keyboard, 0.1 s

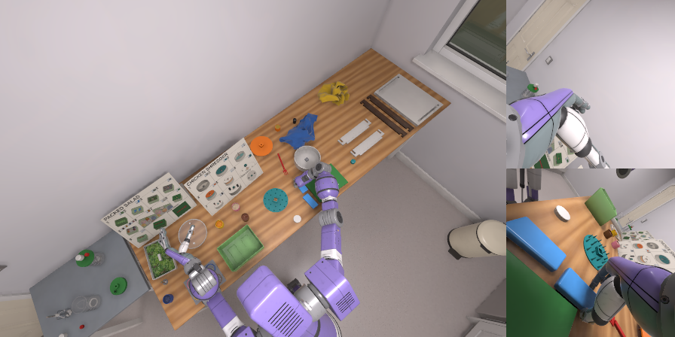R 152 1449 514, -18 94 29, -85 0 -53, 21, tips 14 20 124, 16 70 125, 6 43 71, -10 40 63. L -378 936 155, -9 12 99, 100 3 9, 96, tips 15 12 123, 21 -106 124, 4 -106 125, -13 -107 122. Base. Camera 1471, -8 92 39, 100 9 0

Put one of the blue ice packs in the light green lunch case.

R> a4 r13 s4 x14
